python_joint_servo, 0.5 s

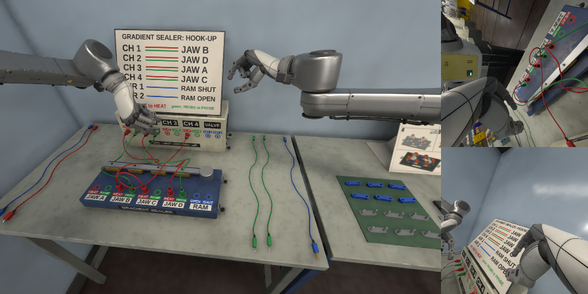R joints 84 67 -82 115 13 -18 104, 680 -42 364, 31 60 -73, 70 37 61, 15, tips 15 28 134, 17 73 135, 7 47 80, -11 43 71. L joints 102 65 -118 78 -20 77 -5, 635 209 243, 33 -62 -71, 94 13 32, 15, tips 15 -29 134, 17 -72 135, 7 -47 80, -11 -44 71. Torso joints 737. Base. Head 0 41. Camera 141 1 583, 75 0 -66, 0 -100 0
right.servo_j([1.460, 1.174, -1.425, 2.005, 0.234, -0.306, 1.810])
right.gripper.move(0.015)
right.move_thumb(0.015, 0.028, 0.134)
right.move_index(0.017, 0.073, 0.135)
right.move_middle(0.007, 0.047, 0.080)
right.move_ring(-0.011, 0.043, 0.071)
left.servo_j([1.789, 1.140, -2.059, 1.368, -0.343, 1.341, -0.091])
left.gripper.move(0.015)
left.move_thumb(0.015, -0.029, 0.134)
left.move_index(0.017, -0.072, 0.135)
left.move_middle(0.007, -0.047, 0.080)
left.move_ring(-0.011, -0.044, 0.071)
torso.move(0.737)
base.move(0.000, 0.000, 0.000)
head.move(-0.001, 0.721)

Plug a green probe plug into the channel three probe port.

right.servo_j([1.662, 1.173, -1.678, 1.911, 0.293, -0.158, 1.600])
right.gripper.move(0.016)
right.move_thumb(0.015, 0.029, 0.134)
left.servo_j([1.800, 0.988, -2.049, 1.302, -0.426, 1.556, -0.246])
left.gripper.move(0.014)
